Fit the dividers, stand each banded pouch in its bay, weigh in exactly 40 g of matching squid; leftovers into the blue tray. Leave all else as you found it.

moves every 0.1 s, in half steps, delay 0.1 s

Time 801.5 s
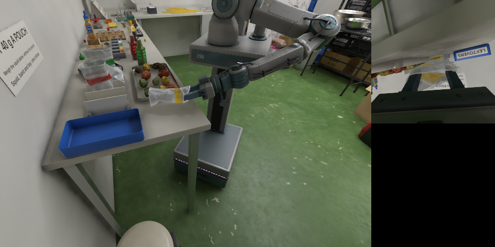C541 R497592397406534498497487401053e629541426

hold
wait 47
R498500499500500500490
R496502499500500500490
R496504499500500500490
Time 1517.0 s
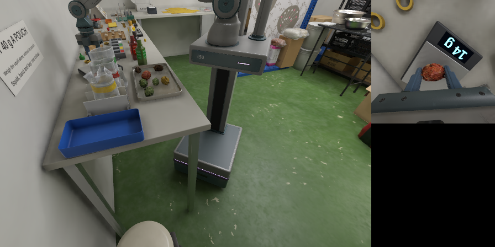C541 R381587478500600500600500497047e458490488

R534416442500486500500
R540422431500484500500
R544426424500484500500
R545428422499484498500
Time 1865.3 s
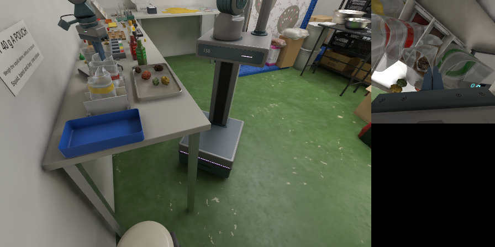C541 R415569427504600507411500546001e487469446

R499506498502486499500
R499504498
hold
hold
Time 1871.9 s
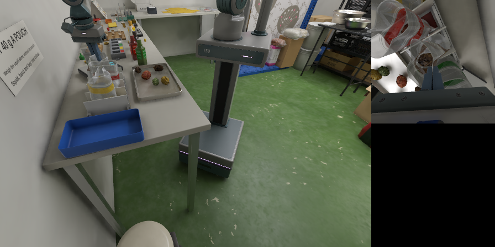C541 R411569425500599510400500504001e485472446

hold
hold
hold
hold
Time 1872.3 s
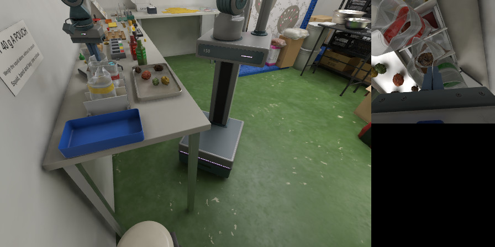C541 R410569425500599510400500499001e484473446

hold
hold
hold
hold
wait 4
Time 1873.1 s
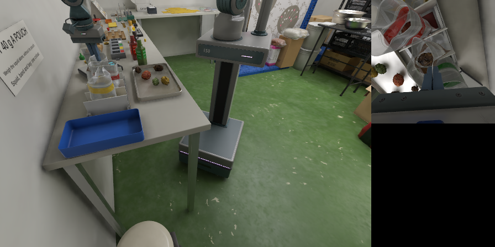C541 R410569425500599510400500499001e485473446

hold
hold
hold
hold
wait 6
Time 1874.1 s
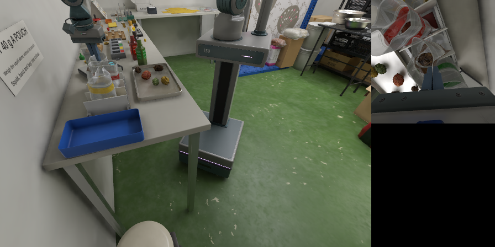C541 R410569425500599510400500499001e485473446

hold
hold
hold
hold
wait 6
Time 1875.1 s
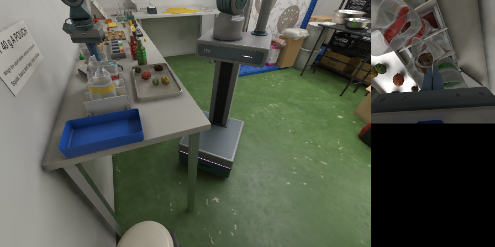C541 R410569425500599510400500499001e485473446

hold
hold
hold
hold
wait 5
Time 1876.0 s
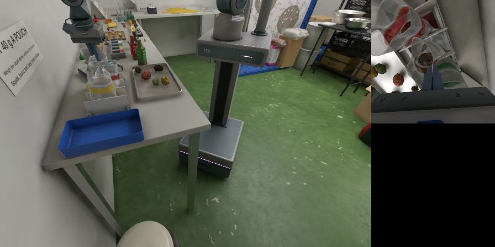C541 R410569425500599510400500499001e485473446

hold
hold
hold
hold
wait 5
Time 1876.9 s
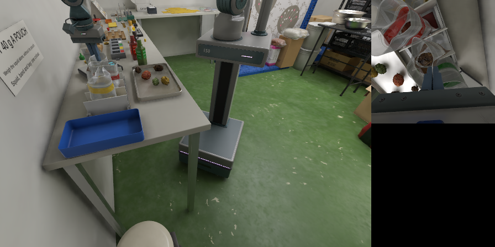C541 R410569425500599510400500499001e485473446

hold
hold
R502502499
R501506497500500500511
hold
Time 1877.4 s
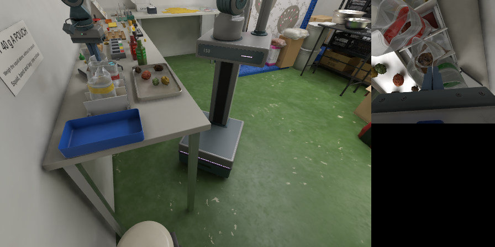C541 R411570425500599510400500499001e485473446

hold
hold
hold
hold
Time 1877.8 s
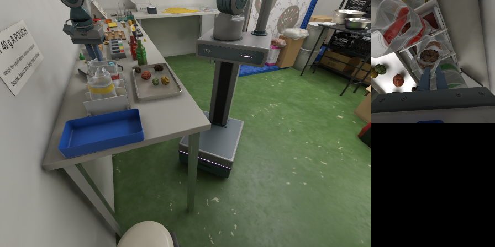C541 R411570424500599510400500499012e484473446

hold
hold
hold
hold
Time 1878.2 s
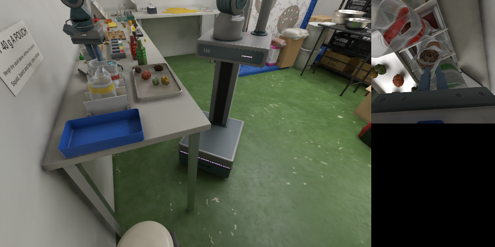C541 R411570424500599510400500499012e484473446

hold
hold
hold
hold
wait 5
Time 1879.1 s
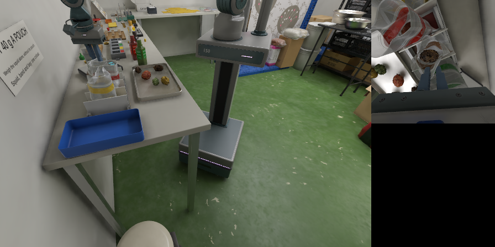C541 R411570424500599510400500499012e484473446

hold
hold
hold
hold
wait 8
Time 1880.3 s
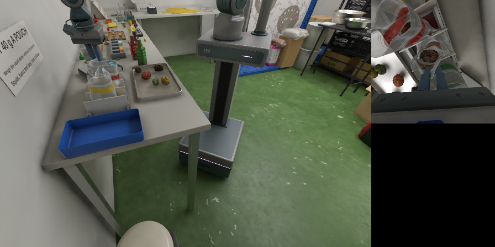C541 R411570424500599510400500499012e484473446

hold
hold
hold
hold
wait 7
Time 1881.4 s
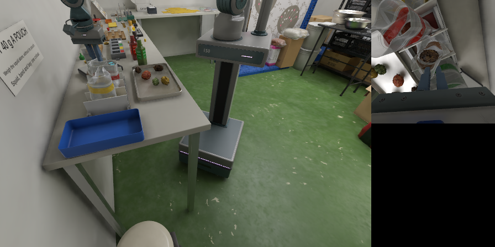C541 R411570424500599510400500499012e484473446

hold
hold
hold
hold
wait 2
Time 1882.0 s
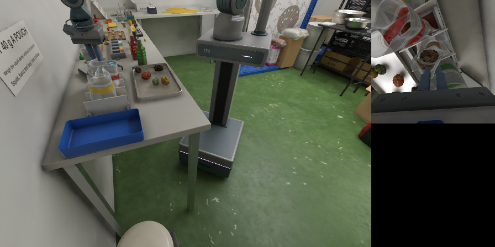C541 R411570424500599510400500499012e484473446

hold
hold
hold
hold
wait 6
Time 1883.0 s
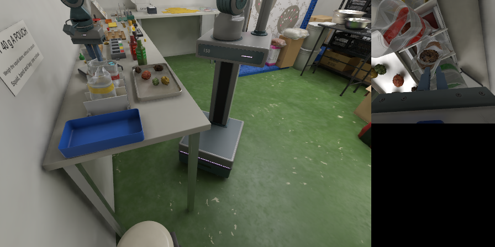C541 R411570424500599510400500499012e484473446

hold
hold
hold
hold
hold
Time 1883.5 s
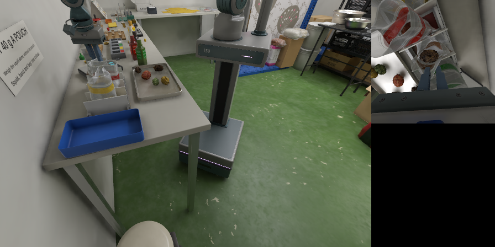C541 R411570424500599510400500499012e484473446

hold
hold
hold
hold
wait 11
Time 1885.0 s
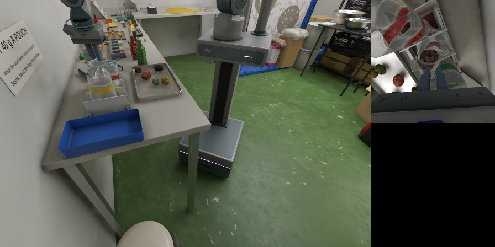C541 R411570424500599510400500499012e484473446

hold
hold
hold
hold
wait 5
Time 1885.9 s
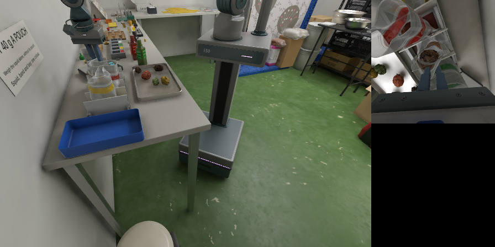C541 R411570424500599510400500499012e484473446

hold
hold
hold
hold
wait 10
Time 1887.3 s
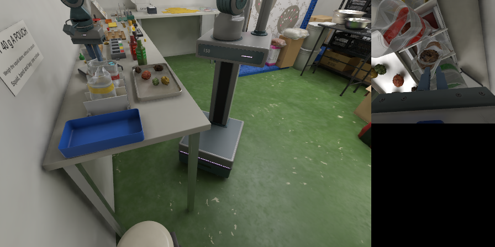C541 R411570424500599510400500499012e484473446

hold
hold
hold
hold
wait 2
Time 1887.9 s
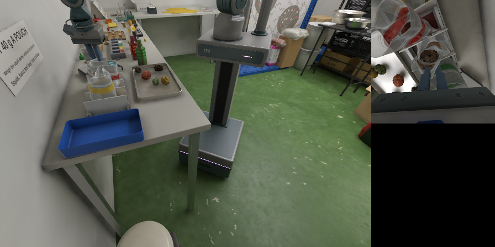C541 R411570424500599510400500499012e484473446

hold
hold
hold
hold
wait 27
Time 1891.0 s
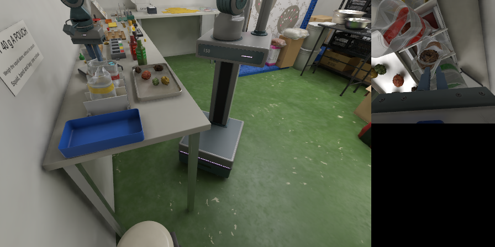C541 R411570424500599510400500499012e484473446

hold
hold
hold
hold
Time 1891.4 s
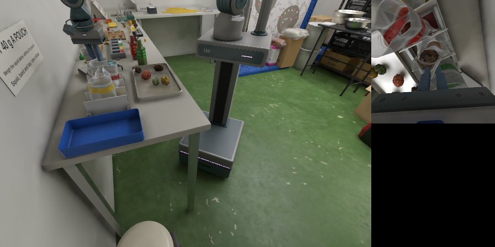C541 R411570424500599510400500499012e484473446

hold
hold
hold
hold
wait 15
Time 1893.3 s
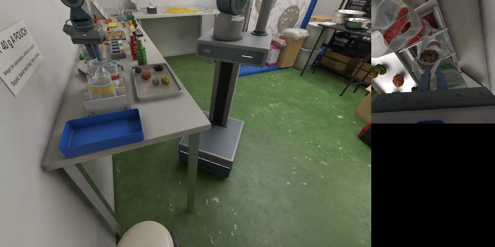C541 R411570424500599510400500499012e484473446

hold
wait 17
R501480497
R500462496
R502452495
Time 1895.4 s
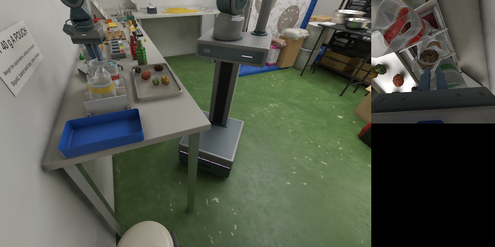C541 R411569424500599510400500499012e485473446

R500458496
R500462496
R499466498
R502478499
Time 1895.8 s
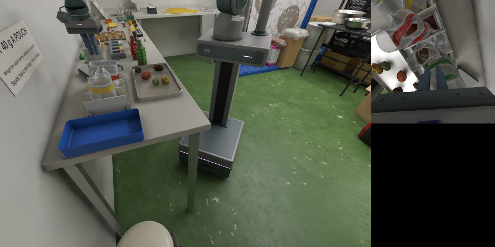C541 R411561423500599510400500499012e487469447

R500492500
hold
hold
hold
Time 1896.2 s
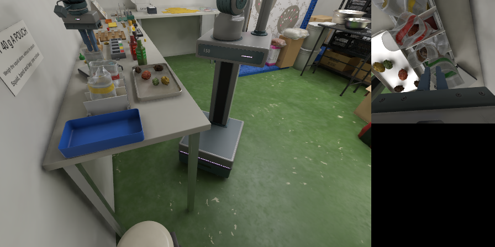C541 R411558423500599510400500499012e487468447

hold
hold
hold
hold
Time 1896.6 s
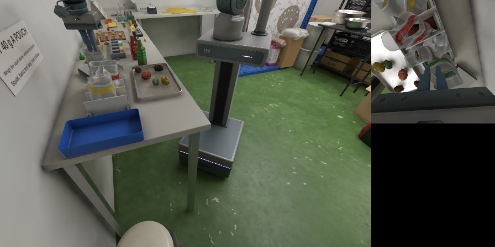C541 R411558423500599510400500499012e487468447

hold
hold
hold
hold
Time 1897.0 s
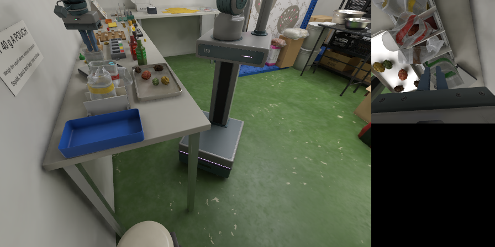C541 R411558423500599510400500499012e487468447

hold
hold
hold
hold
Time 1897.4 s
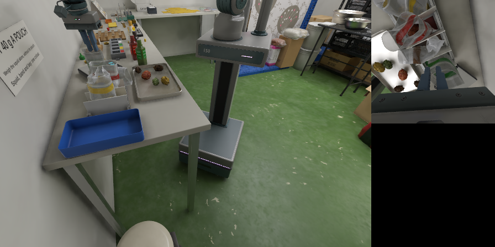C541 R411558423500599510400500499012e487468447

hold
hold
hold
hold
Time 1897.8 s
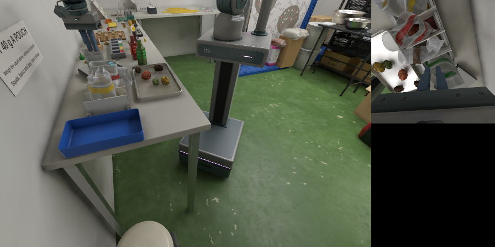C541 R411558423500599510400500499012e487468447

hold
hold
hold
hold
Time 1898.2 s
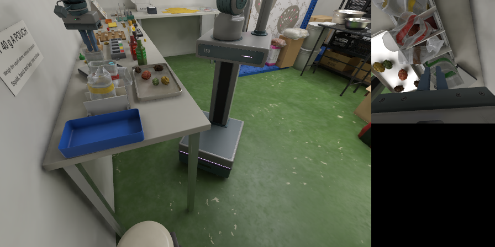C541 R411558423500599510400500499012e487468447

hold
hold
hold
hold
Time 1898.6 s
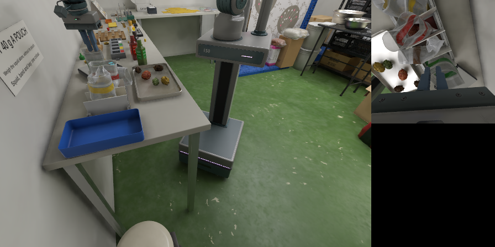C541 R411558423500599510400500499012e487468447

hold
hold
hold
hold
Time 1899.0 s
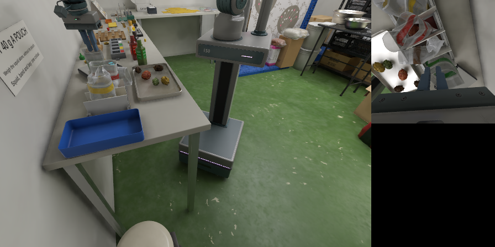C541 R411558423500599510400500499012e487468447

hold
hold
hold
hold
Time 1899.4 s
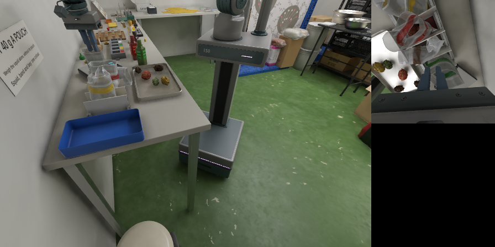C541 R411558423500599510400500499012e487468447

hold
hold
hold
hold
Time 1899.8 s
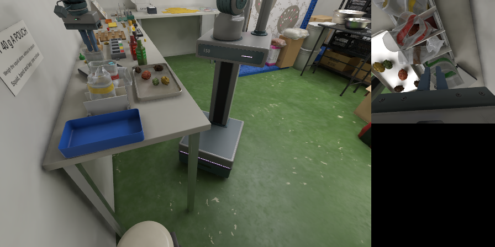C541 R411558423500599510400500499012e487468447

hold
hold
hold
hold
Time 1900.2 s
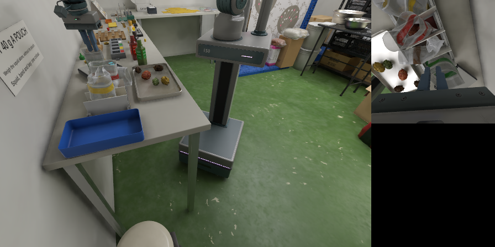C541 R411558423500599510400500499012e487468447

hold
hold
hold
hold
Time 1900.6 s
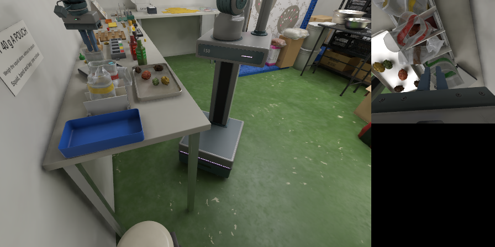C541 R411558423500599510400500499012e487468447

hold
hold
hold
hold
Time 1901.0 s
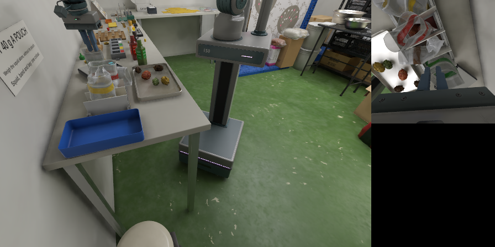C541 R411558423500599510400500499012e487468447

hold
hold
hold
hold
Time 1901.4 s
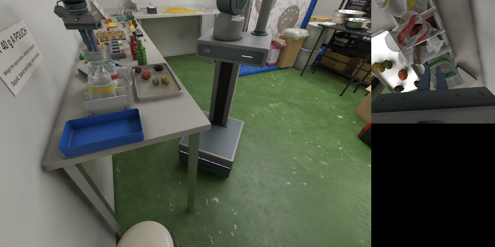C541 R411558423500599510400500499012e487468447

hold
hold
hold
hold
